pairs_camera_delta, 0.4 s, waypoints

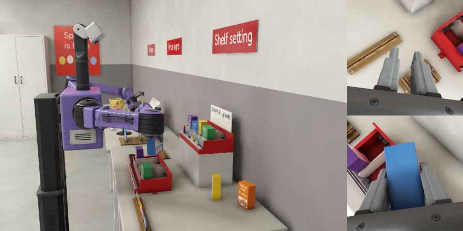R -87 120 1651, 22 64 73, 94 6 -34, 44. L -182 17 2040, 60 77 -24, -53 15 -84, 20. Base. Camera 628, 0 -98 -18

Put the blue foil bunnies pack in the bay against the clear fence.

R: position x=-57 y=-1 z=+45 rotation rx=-0.1 ry=-19.8 rz=-3.2 grip=-6 | L: position x=+0 y=+0 z=+0 | base forward=+0 left=+0 turn_left=+0.0
